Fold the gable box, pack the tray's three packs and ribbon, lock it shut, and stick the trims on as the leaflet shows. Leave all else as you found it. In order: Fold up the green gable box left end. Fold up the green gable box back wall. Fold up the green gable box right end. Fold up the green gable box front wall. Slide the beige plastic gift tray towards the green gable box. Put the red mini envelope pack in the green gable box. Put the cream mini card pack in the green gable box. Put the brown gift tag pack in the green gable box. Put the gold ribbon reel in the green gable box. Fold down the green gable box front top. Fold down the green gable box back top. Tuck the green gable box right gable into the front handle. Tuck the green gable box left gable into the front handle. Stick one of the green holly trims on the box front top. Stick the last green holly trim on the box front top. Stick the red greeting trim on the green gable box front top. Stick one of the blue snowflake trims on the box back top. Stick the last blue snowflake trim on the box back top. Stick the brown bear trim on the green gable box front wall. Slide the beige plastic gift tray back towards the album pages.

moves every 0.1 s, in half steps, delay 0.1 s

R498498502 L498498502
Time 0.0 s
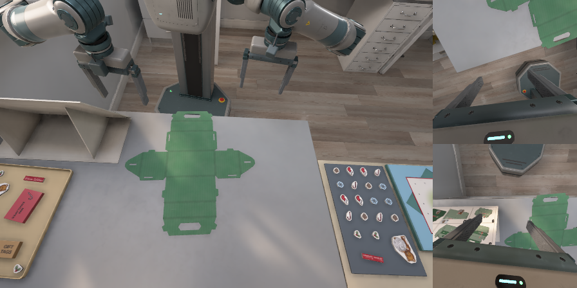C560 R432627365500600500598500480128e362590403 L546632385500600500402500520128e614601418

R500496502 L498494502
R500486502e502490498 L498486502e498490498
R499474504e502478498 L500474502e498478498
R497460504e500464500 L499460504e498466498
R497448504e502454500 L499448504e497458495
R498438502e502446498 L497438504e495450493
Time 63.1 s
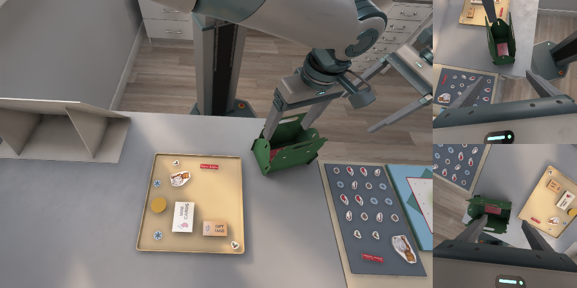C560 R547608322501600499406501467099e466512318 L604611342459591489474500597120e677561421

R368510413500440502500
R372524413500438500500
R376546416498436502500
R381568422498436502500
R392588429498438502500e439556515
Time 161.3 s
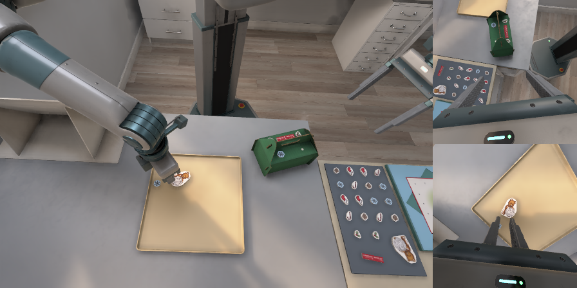C560 R467650307500600501558500418027e401543345 L614616345459591489473500596120e680562429

R476510496
R494500501500504500500
R500498502500500500503
hold
hold
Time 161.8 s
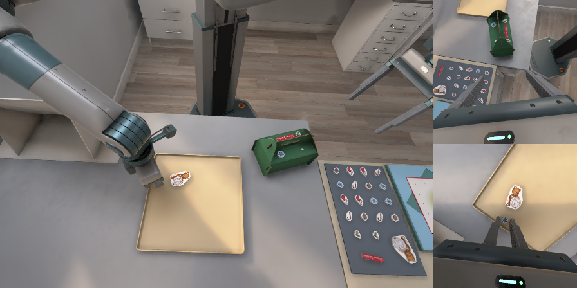C560 R460653306500600500548500412029e399544348 L615616345459591489473500596120e680562429

hold
hold
R500512502
R500526502
R500536502
R500534502
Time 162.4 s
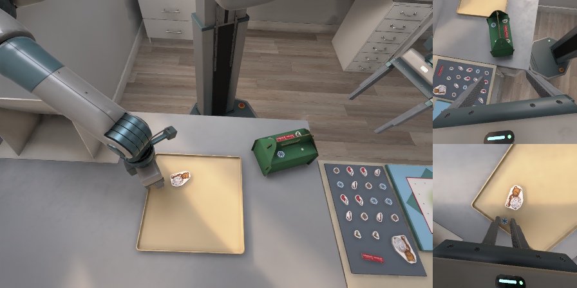C560 R460656306500600500548500412030e399545347 L615616345459591489473500596120e680562429

R500524504
hold
hold
hold
R500498502500500500486
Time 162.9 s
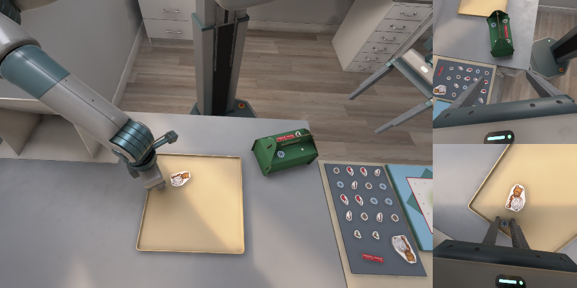C560 R460660306500600500548500412030e401547346 L615616345459591489473500596120e680562429

hold
hold
R502496502
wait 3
R504476504
R512452505500504500500
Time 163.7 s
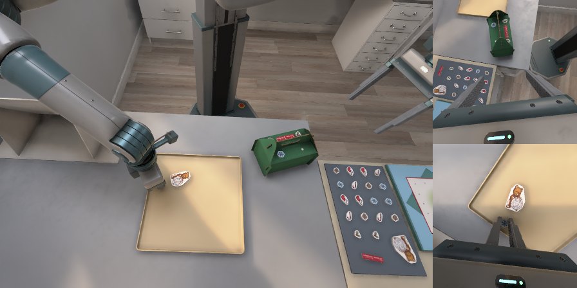C560 R460660306500600500548500412020e401547346 L615616345459591489473500596120e680562429

R543432508500516500500e509478489
R575426514502532500500
R608424521502546500500
R626424523504552498500
R635424527504556498500
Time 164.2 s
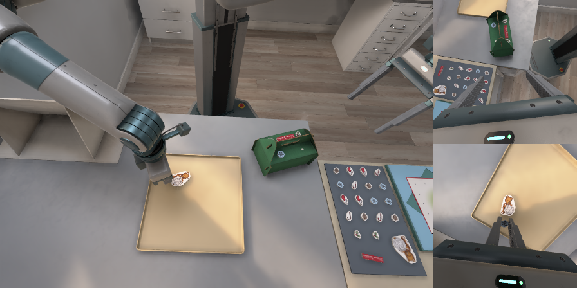C560 R470648307501600501535500406020e403543344 L614616345460591489473500596120e680562429

R637424526504556498500e579480437
R639424526504558498500e589472434
R639422526504558498500
R641424526506558497500
R641428528506558497500
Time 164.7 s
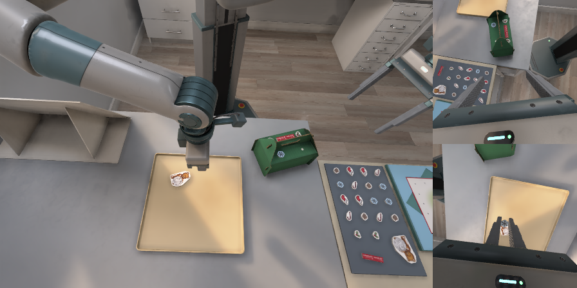C560 R499633312503600502495502400020e418539331 L615616345460591489473500596120e680562429

R645438528506558497500
R647450528506558499500e628480447
R653466529506558499500e638484450
R655482529506558499500e645492457 Le498502496
R657494531506558497500e646506465
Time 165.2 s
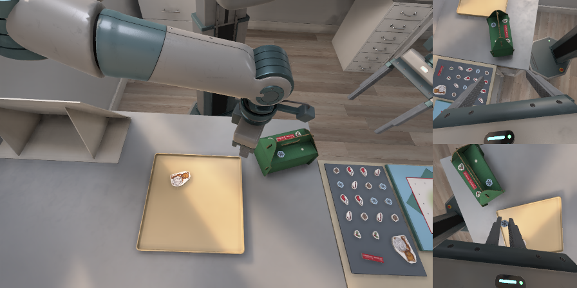C560 R528621317505600505455507411020e443534320 L615616345459591489473500596120e680562429

R655506531506558497500e648512475
R653506529506556497500
R645510528506554499500
R624506523504546500500
R598504518504536500500
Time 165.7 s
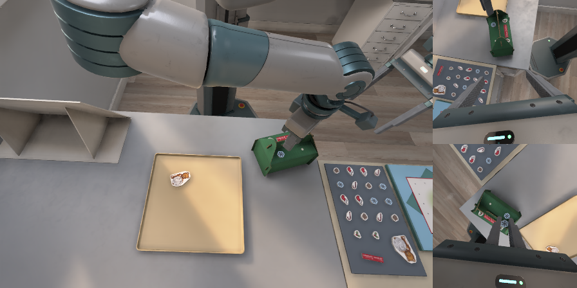C560 R561621322507599507424510436020e472536315 L615616345459591489473500596120e680563429

R559504513502522498500
hold
hold
hold
hold
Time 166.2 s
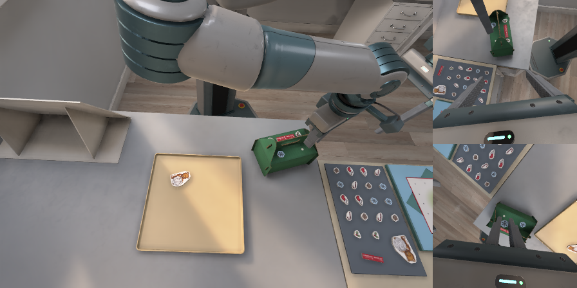C560 R574622325509599508414512450020e485537315 L615616345459591489473500596120e680562429

hold
hold
hold
R496498500
hold
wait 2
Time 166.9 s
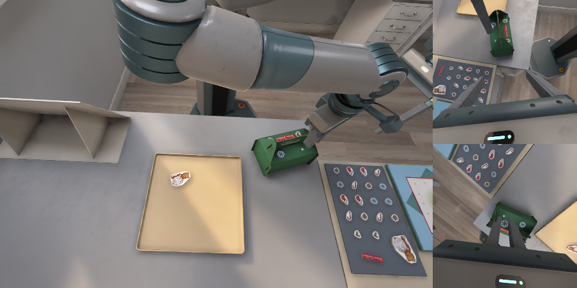C560 R574622325509599508414512450020e484537315 L615616345459591489473500596120e680562429

R498514502
R500534504
R503552506
R503560506
R503560506
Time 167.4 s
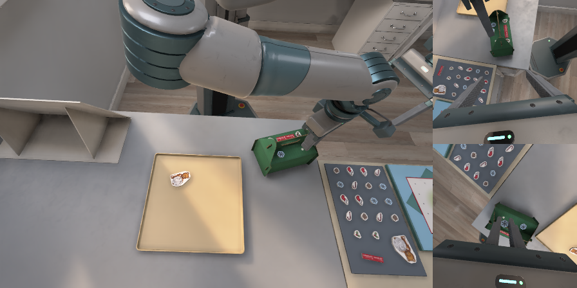C560 R574628325509599508414512450020e485540315 L615616345459591489473500596120e680562429

R502554504
R503542506
R500530504
R500518504
R498508502500500500515
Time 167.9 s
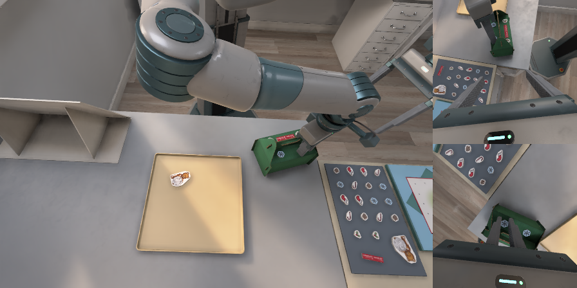C560 R575638326509599508414512450020e487547315 L615616345459591489473500596120e680562429

R498502502500498500503
R498500502
R502500504
R506498505e512494501
R506492505e512492501
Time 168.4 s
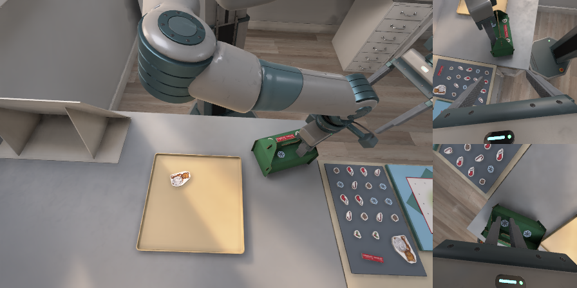C560 R575639326509599508415512449023e487548315 L615616345459591489473500596120e680562429

R502484504
R498482502
R496484500
hold
R498494500500500500477
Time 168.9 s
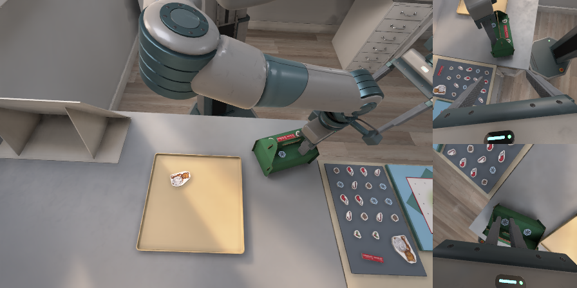C560 R576636326509599508415512449023e488545315 L615616345459591489473500596120e680562429

hold
hold
hold
R496500502498500502500
R495504506491500509500
R493508513483500517500
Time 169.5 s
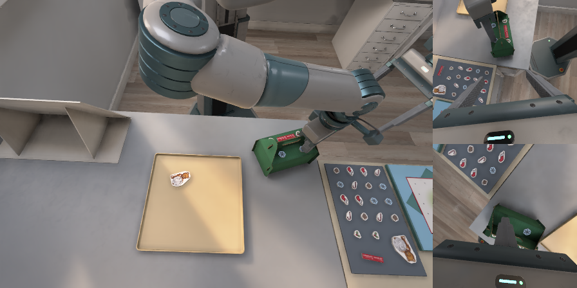C560 R576636326509599508415511449000e488545315 L615616345459591489473500596120e680562429

R495512512483500515500
R497516508
hold
hold
hold
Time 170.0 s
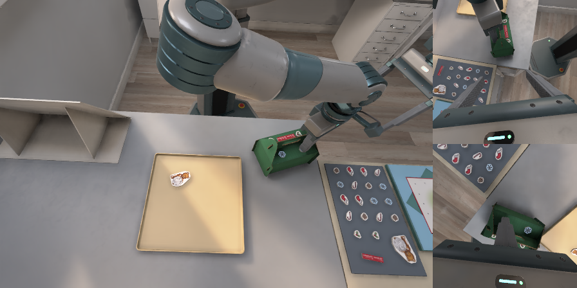C560 R575638328500600500414500449000e495544316 L615616346459591489473500596120e680562429

hold
R496482500
R496454500
R498416500
R492394501500498500500
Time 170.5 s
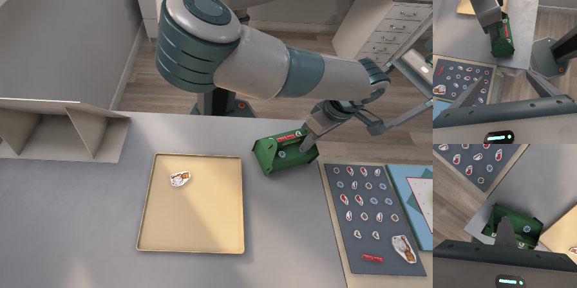C560 R575635327500600500414500449000e495542316 L615616345459591489473499596120e680562429

R455402494500486504500
R410426486499470508514
R367458475499456512508e399462493
R347480471499448514500e385472496
R337492470499446516507e380482500
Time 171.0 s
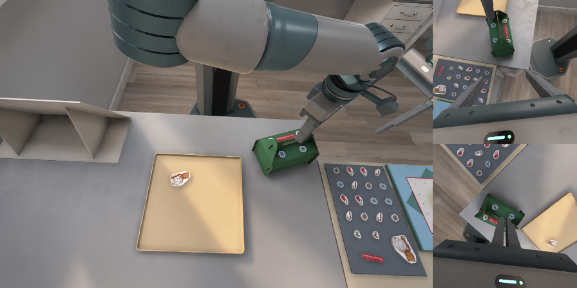C560 R561619325496600498424496435006e484531315 L615616345459591489473500596120e680562429

R337498470499444516514e378486506 L494498501
R335502470502444518500e381488512 L480498496501500494500
R337510470504444518507 L459498491503502488500
R339524470504444520500 L430498482506502477500
R343540469506444520507 L410498476507500469500
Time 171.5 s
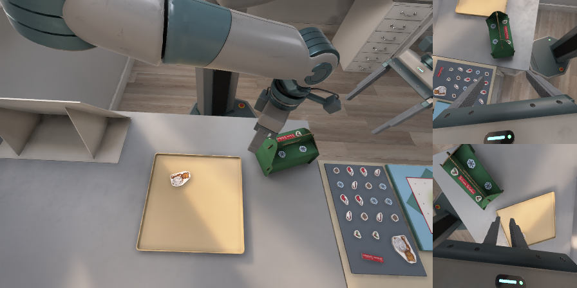C560 R528619318487599495456490411027e458528317 L611616344463592490473500596120e679562426

R351560471506442520500 L393502471509500465500
R357576474508444519507e420532523 L389508469509500463500
R364588478508444519500e430534524 L391518471509500463500
R370592477508446519507e438536523 L397528475509500465503e385484375
R374594479510446517500e444540523 L414530479507500469500
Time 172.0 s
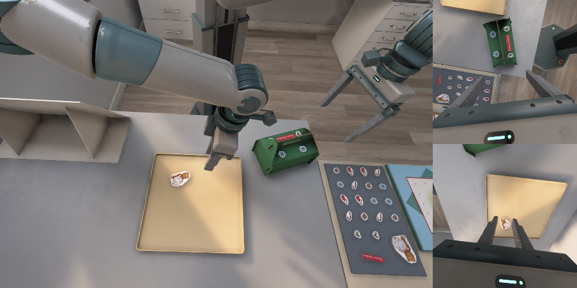C560 R498634312476597493496492400048e438533322 L590618338486599496473500596120e663558401

R382588478510450517507 L434522484506500475500
R398578483509456515500e458548522 L461514491
R421560489507466513503e465548519 L482506500
R451536494e475534514 L496500502500500498500
R478514498500490504500e492512505 L502498504
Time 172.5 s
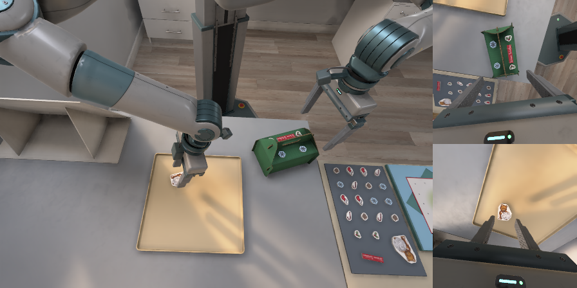C560 R476651308468594490529500404058e426542327 L579622335500600500473500596123e647556387

Re502504500
hold
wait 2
R500498504
hold
R500506504
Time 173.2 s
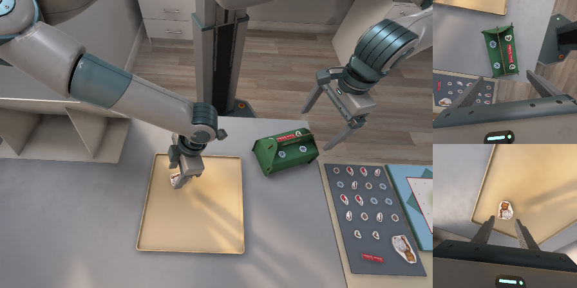C560 R474652308468594490531500405058e425543328 L579622335500600500473500596123e647556386

R500520502
R500532502
R500536502
R500528502
R500516502
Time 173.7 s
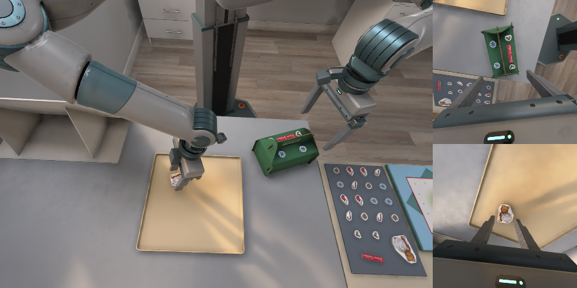C560 R474657308468594490531500405058e426546327 L579622335500600500473500596123e647556386

hold
hold
hold
R500498502500500500483
hold
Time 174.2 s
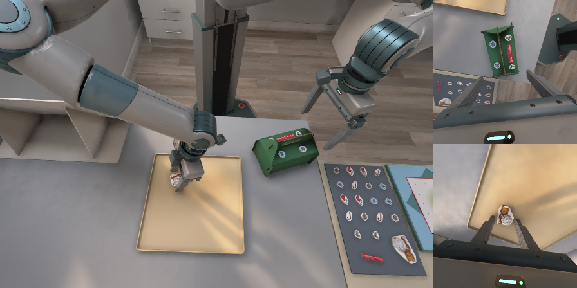C560 R474659308468594490531500405056e427547327 L579622335500600500473500596123e647556386

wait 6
R504496504
hold
hold
hold
hold
